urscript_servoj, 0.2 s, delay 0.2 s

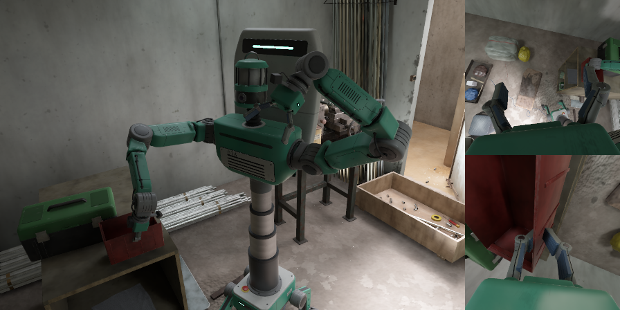R joints 104 18 57 85 -91 -83 89, 581 -218 130, 12 -43 -90, 44 83 -34, 4. L joints 151 59 86 97 110 88 48, 443 346 670, 70 -25 -67, -8 -96 28, 116. Torso joints 404. Base. Camera 1135 854 1007, -67 -61 -43, -65 76 -6
servoj([1.8172, 0.3101, 1.0010, 1.4824, -1.5929, -1.4518, 1.5570]) # right
rq_move(246) # right
servoj([2.6336, 1.0247, 1.4999, 1.6982, 1.9177, 1.5357, 0.8338]) # left
rq_move(0) # left
set_torso([0.404])
set_base([0.000, 0.000, 0.0000])

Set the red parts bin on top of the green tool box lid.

servoj([1.9540, 0.3057, 1.0934, 1.4520, -1.4914, -1.6082, 1.4682]) # right
rq_move(255) # right
servoj([2.6338, 1.0263, 1.5000, 1.6997, 1.9176, 1.5358, 0.8340]) # left
set_base([0.000, 0.000, 0.0001])
